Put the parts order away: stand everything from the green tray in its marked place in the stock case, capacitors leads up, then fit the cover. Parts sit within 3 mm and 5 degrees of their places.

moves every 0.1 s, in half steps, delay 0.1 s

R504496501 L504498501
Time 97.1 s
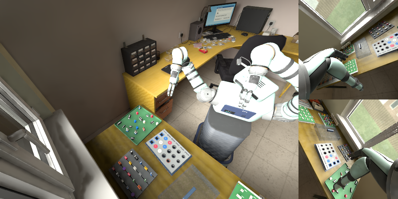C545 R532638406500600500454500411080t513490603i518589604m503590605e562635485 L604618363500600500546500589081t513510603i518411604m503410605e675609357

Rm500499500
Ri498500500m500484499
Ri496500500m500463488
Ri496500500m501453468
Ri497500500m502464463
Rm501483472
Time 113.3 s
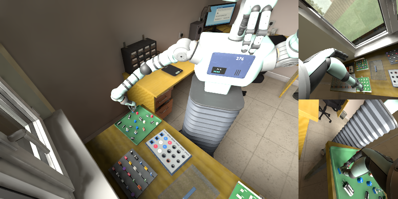C545 R460711434500600500600500495002t513527604i513547605m506537557e492634465 L557536332500600500530500595081t513510603i518411604m503410605e633522360

R543460447500510500500e504494517
R555474429500512497500e509508502
R560486420500512497500
R562494416500512497500
R563496414498514499500
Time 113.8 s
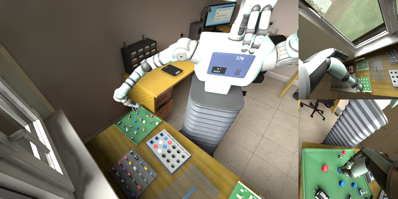C545 R471702419500600501599500487002t513527604i514547605m506537554e493632468 L557536332500600500530500595081t513510603i518411604m503410605e633522359

R563496417498514499500
R563498417498514499500
R563502417498514499500
R563506417498514499500
R563508417498514499500e518542455
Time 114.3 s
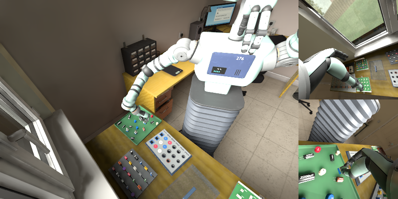C545 R488702396501600501597499474002t513527604i514547605m506537554e495639461 L557537332500600500530500595081t513510603i518411604m503410605e633522359

R560510420498512499500e522540453
R557510428498510499500e519532453
R549508437500510500500e518526457
R535512456
R522512474499504502500
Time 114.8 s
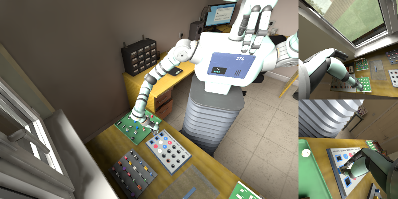C545 R503705374502600501593498464002t513527604i514547605m506537554e499648448 L557537332500600500530500595081t513510603i518411604m503410605e633522360

R512504489
hold
R502496501498500499500
hold
hold
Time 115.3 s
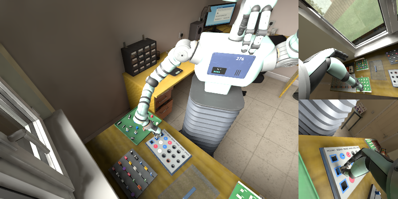C545 R506707371502600500593499462002t513527604i514547605m506537554e501650445 L557536332500600500530500595081t513510603i518411604m503410605e633523360

R502498501
R503500503499498502500
R503502503
R503506503499498502500
R502508501
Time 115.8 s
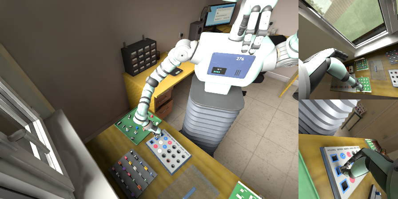C545 R506708371502600499593498463002t513527604i514547605m506537554e501650445 L557537332500600500530500595081t513510603i518411604m503410605e633523360

R502508501
R502508501
R502508501
R503506500
R504502501
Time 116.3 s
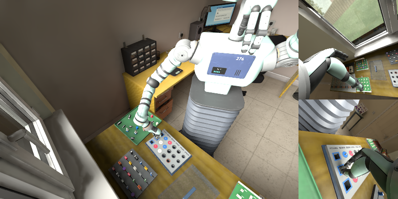C545 R506712371501600499593498463002t513527604i514547605m506537554e503651444 L557537332500600500530500595081t513510603i518411604m503410605e633523360

hold
R502498501
hold
Rt501507498i501493498m500501499
Rt500503499i500497499
Rt500499500i500501500m500499500
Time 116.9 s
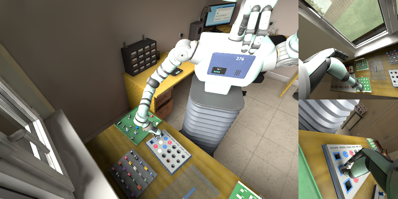C545 R506712371501600499593498463002t513527604i513547606m506537554e503652444 L557536332500600500530500595081t513510603i518411604m503410605e633523360

Rt500499500m500499501
Rt500498500i500502500
Rt500498500i500502500
Rt500495500i499505500
Rt500490500i499512500m500501503
Rt500492500i499512500m500500504
Rt500496500m500500503
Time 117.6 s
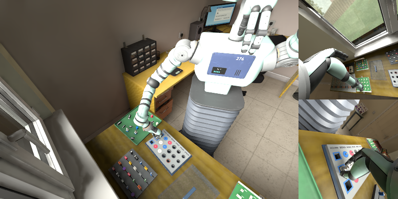C545 R506712371501600499593498463015t512519604i513556606m506537556e503652444 L557537332500600500530500595081t513510603i518411604m503410605e633523360

hold
Rm500500504
hold
hold
hold
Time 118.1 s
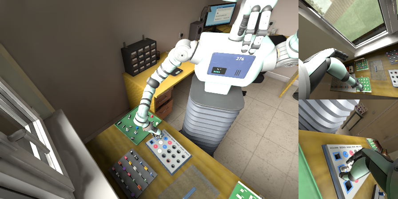C545 R506712371501600499593498463020t512517604i512562606m506537561e503652444 L557537332500600500530500595081t513510603i518411604m503410605e633523360

hold
R502494501
R502478501
R497462503
R474458512502498501500
R446460520502496501500
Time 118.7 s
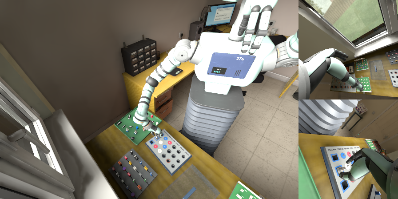C545 R506708371501600499593499463020t512517604i512562606m506537562e501650445 L557537332500600500530500595081t513510603i518411604m503410605e633523360

R427466527500496500500
R417476529500496500500e473472501
R413486531502496501500e477478493
R413492531502496501500
R421498527500496503500
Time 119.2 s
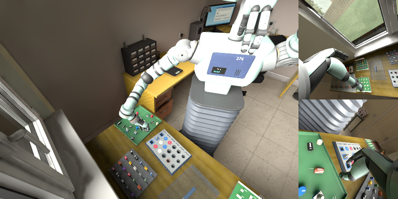C545 R483701379501600500594499467020t512517604i512562606m506537562e493642446 L557537332500600500530500595081t513510603i518411604m503410605e633522360

R431504525500496503500
R449512520
R471520512
R489516507502498501500
hold
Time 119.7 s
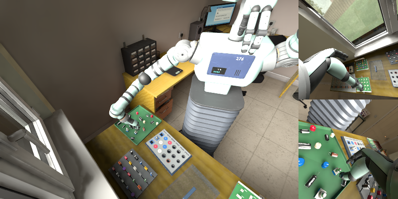C545 R468705384501600500595499469020t512517604i512562606m506537562e489639441 L557537332500600500530500595081t513510603i518411604m503410605e633523360

hold
hold
R504508501t500502500i500497500
R504518501t500505500i500493500
R506522500499500502500
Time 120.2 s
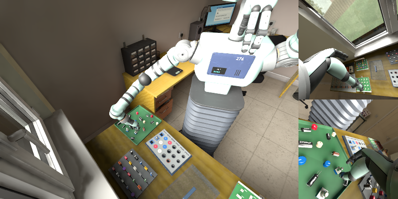C545 R468707384500600501595500470018t512518604i512561606m506537562e490640439 L557536332500600500530500595081t513510603i518411604m503410605e633523360

R504524501t500504500i500493500
R503520500t500504500i501493500
R503512500t500504500i501493500
R503504503t500504500i501493500
Rt500504500i501493500
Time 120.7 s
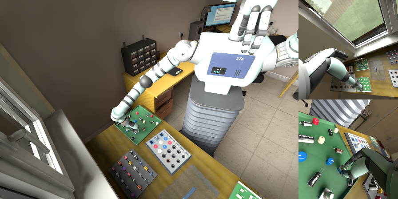C545 R468713384500600500595500470007t513524604i513550606m506537562e491642436 L557537332500600500530500595081t513510603i518411604m503410605e633523360

Rt500504500i501493499
Rt500501500i500496499
Rt501505499i501493498
Rt501509497i501492497m500500497
hold
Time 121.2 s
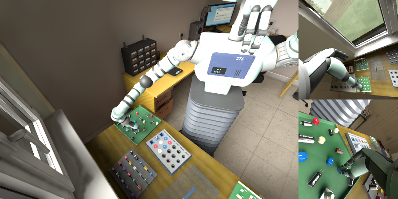C545 R468713384500600500595500470003t513525605i514546606m506537562e491642436 L557536332500600500530500595081t513510603i518411604m503410605e633523360

Rt501510497i502490497
Rt501509498m500500497
hold
R504494501m500500497
R511482493500504500500
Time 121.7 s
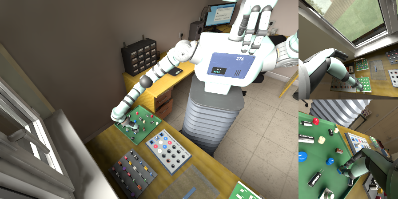C545 R468713384500600500595500470002t513526605i514545606m506537557e491642436 L557537332500600500530500595081t513510603i518411604m503410605e633523360

R524470484500508500500i501491497m500500498
R546468471500514500500
R565472458498520499500
R577480450498524499500m500501498
R580488447498528499500
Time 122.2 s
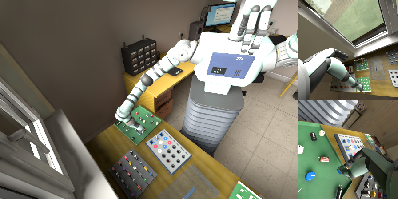C545 R479707376499600500591501458003t513526605i514545606m506537555e493643442 L557536332500600500530500595081t513510603i518411604m503410605e633523360

R574494450498526499500
R563500457498520499500e531526495
R549506468498514499500
R534508479500508500500
R519506490500504500500
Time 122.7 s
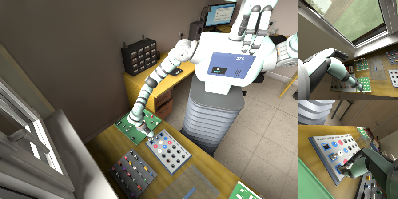C545 R496707364500600500581500442003t513526605i514545606m506538553e500649442 L557537332500600500530500595081t513510603i518411604m503410605e633522360

hold
hold
hold
R502496501497500500500
R502498501496504499500
R500500500497508497500
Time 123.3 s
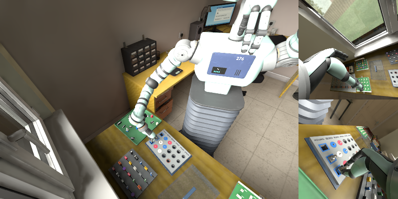C545 R497708363500600500580500441003t513526605i514545606m506538553e501650442 L557537332500600500530500595081t513510603i518411604m503410605e633522360

R503504500
R504508501
R502508501t503510497i501492497
R502508501
R503506500
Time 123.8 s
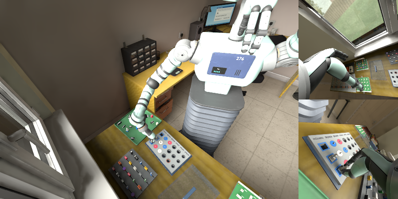C545 R497710363501600498578498438003t513526605i514545606m506538553e502651442 L557537332500600500530500595081t513510603i518411604m503410605e633522360

R503506500
R502504501
hold
hold
Rt500508498
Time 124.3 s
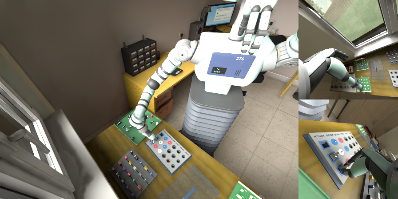C545 R497712363501600498578498438002t514527604i514546606m506538553e503652441 L557537332500600500530500595081t513510603i518411604m503410605e633522360

R502498501t500504499i500495499
Rt500499500i500501500
hold
Rt500498500i500502500
R502496501t500498500i500502500
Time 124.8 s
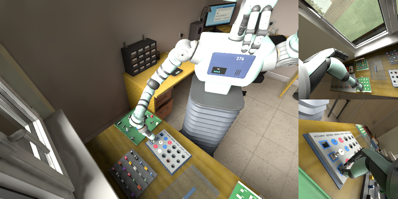C545 R497713363501600498578498438005t514525605i514548606m506538553e503652441 L557536332500600500530500595081t513510603i518411604m503410605e633522360

R502490501t501497500i500503500
R500474503t500492500i499511499m500499504
R495460506t499490500i499514499m500500505
R470458519502504501500t499493500i499511499m500499506
R446462535502508501500t499498500m499500505
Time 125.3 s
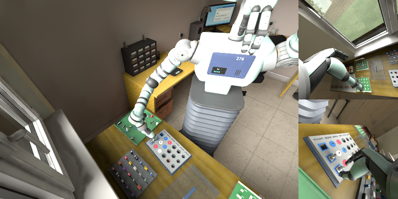C545 R495707364501600498578498438019t514517605i513559606m506537557e501650443 L557537332500600500530500595081t513510603i518411604m503410605e633522360

R430470545500508500500t499501500m499499504
R423478550500508500500
R422484551502508501500e483480517
R421488549502508501500m500500501
R421494549502508501500
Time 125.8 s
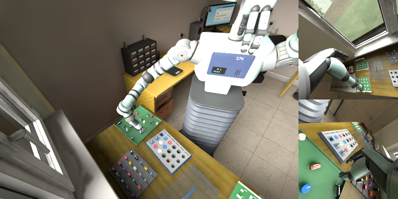C545 R474701377501600499573499432020t513516605i513562605m505536562e495643450 L557537332500600500530500595081t513510603i518411604m503410605e633522360

R421498549502508501500
R428502547502508501500
R438508542502506501500
R458516527502504501500
R477520515
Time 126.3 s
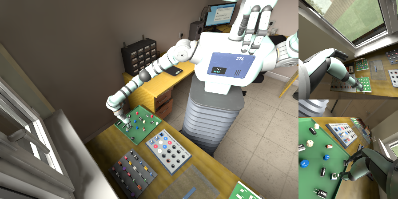C545 R454703389501600499568499427020t513516605i513562605m505536562e490639448 L557537332500600500530500595081t513510603i518411604m503410605e633522360

R492512506
R500502503
hold
hold
R503506500t500503500i500498500
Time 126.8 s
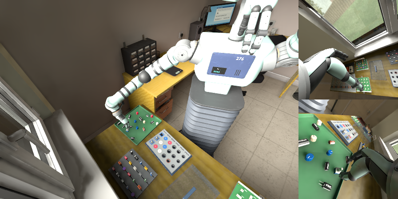C545 R452706390500600500568500426020t513516605i513562605m505536562e490639445 L557537332500600500530500595081t513510603i518411604m503410605e633522359

R504518498t500505500i500496500
R504524498t500505500i500496500
R504522498t500505500i500496500
R503518500t500505500i500496500
R502512501t500504500i500496500
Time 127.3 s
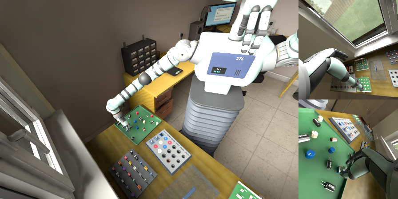C545 R452712389501600500568500426012t513522605i513558605m505536562e490640442 L557537332500600500530500595081t513510603i518411604m503410605e633522360

Rt500504500i500495500
Rt500504500i500495500
Rt500505500i500495500
Rt500505500i500495500
Rt500505500i500495500
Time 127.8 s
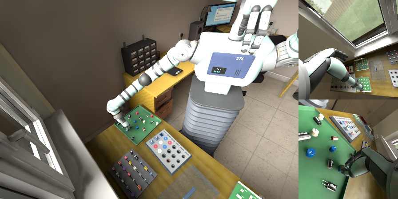C545 R452713389500600500568500426003t513528605i513552606m505536562e490641440 L557536332500600500530500595081t513510603i518411604m503410605e633522360

Rt500502499i500498499
Rt500506498i501494498m500500498
Rt500507497m500500497
Rt500508498i501493498
R504496501t501507498m500500497
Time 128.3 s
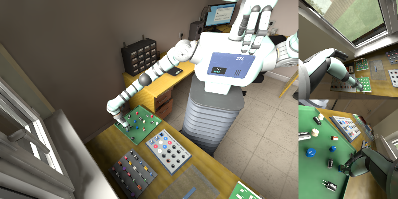C545 R452713389500600500568500426001t513530604i513550605m505536560e490641440 L557537332500600500530500595081t513510603i518411604m503410605e633522360

Ri501492498
R504494501m500500497
R517482499500496500500
R534470495500488500500
R559470490500478500500m500500498
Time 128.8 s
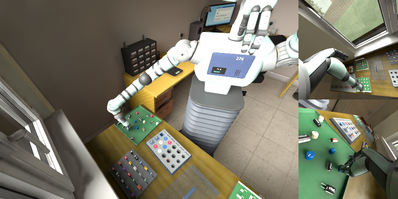C545 R454712389500600500569500427001t513530605i513550606m505537557e491641442 L557537332500600500530500595081t513510603i518411604m503410605e633522360

R580476487500470500500t500508497m500500498
R587480485498466499500m500500498
R585484483500464497500m500501498
R582486484500462497500
R580488484500462497500
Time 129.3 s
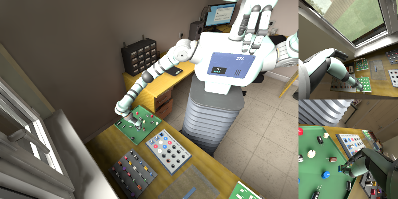C545 R476706385500600500588500452001t512530604i513550606m505537554e494642450 L557536332500600500530500595081t513510603i518411604m503410605e633522360

R578492485500464497500
R581496485500464497500
R582500484500464500500
R582500484500464500500e514518478
R584500485500466497500e516520475
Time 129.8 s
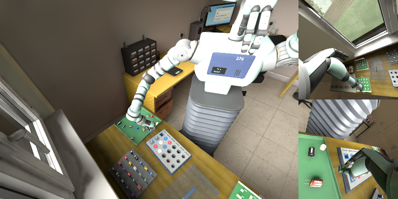C545 R497706380500600501599500485001t512530604i513550606m505538554e496645448 L557537332500600500530500595081t513510603i518411604m503410605e633522360

R581502485501468498500e515518473
R563508488500476500500t501507498i501492497
R542512494500486500500
R524506497
hold
